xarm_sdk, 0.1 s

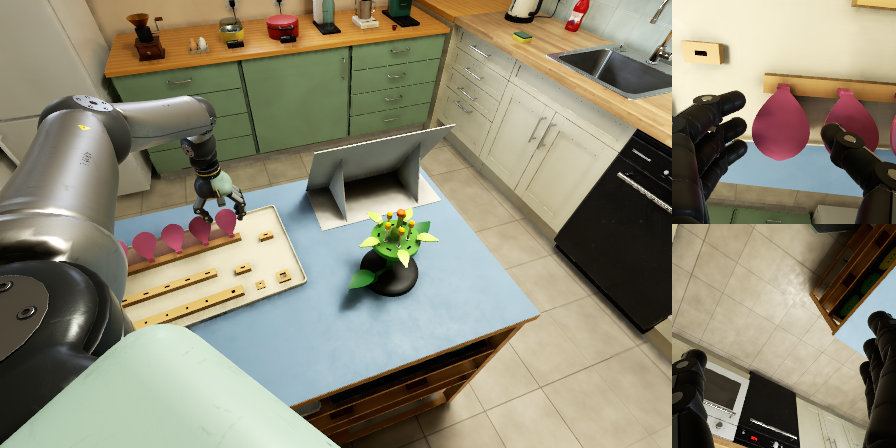R 464 -374 541, 0 0 -100, 0 100 0, 126, tips 0 -75 145, 23 74 147, 0 74 147, -23 74 147. L 482 663 105, -2 -1 -100, -84 54 1, 61, tips 0 40 145, 23 -39 147, 0 -39 146, -23 -39 147. Base. Head 34 48. Camera 121 46 776, 56 37 -74, 55 -83 0
right.set_servo_cartesian([464.4, -374.4, 541.3, -180.0, -0.1, -180.0])
right.set_gripper_position(850)
right.move_thumb(0.0, -75.3, 145.1)
right.move_index(23.0, 73.6, 146.7)
right.move_middle(0.0, 73.6, 146.7)
right.move_ring(-23.0, 73.6, 146.7)
left.set_servo_cartesian([481.6, 663.4, 104.9, 179.4, -0.8, -122.4])
left.set_gripper_position(413)
left.move_thumb(0.0, 40.2, 144.8)
left.move_index(23.0, -38.9, 146.8)
left.move_middle(0.0, -38.7, 146.5)
left.move_ring(-23.0, -38.8, 146.5)
base.move(0.0, 0.0, 0.0)
head.move(33.5, 47.7)

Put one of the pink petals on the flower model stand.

right.set_servo_cartesian([463.8, -374.8, 541.4, -180.1, -0.1, -180.0])
left.set_servo_cartesian([482.4, 663.4, 102.3, 179.4, -0.5, -122.3])
left.set_gripper_position(419)
left.move_thumb(0.0, 40.7, 145.1)
left.move_index(23.0, -39.3, 146.9)
left.move_middle(0.0, -39.4, 146.8)
left.move_ring(-23.0, -39.1, 146.7)
head.move(33.6, 47.7)
